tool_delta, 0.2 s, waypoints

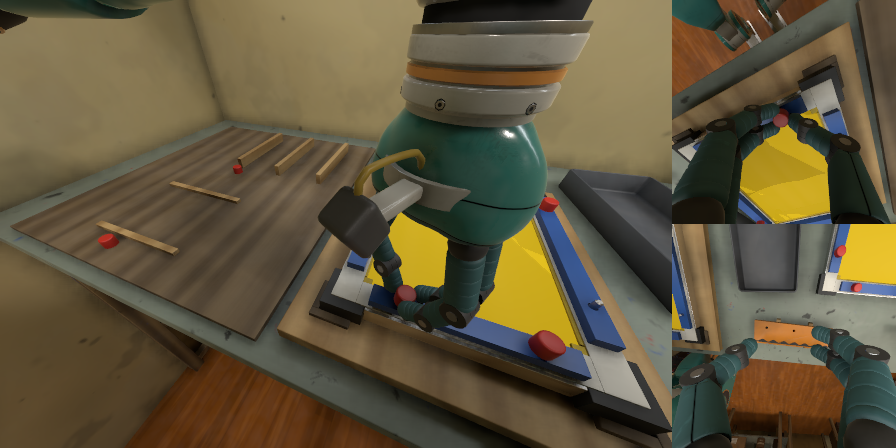R 464 43 52, 0 100 0, 98 0 -19, 60, tips 0 -39 145, 12 38 146, -12 38 146. L 61 175 112, 1 100 -1, -63 2 78, 7, tips 0 12 145, 12 -13 146, -12 -12 146. Base. Head 12 41. Camera 246, 0 66 75, 100 0 0

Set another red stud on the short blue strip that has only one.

R500500500500500500501t500500500i500500500m500500500 L500500502500500500502t500502500i500498500m500498500 B500500500 E500500
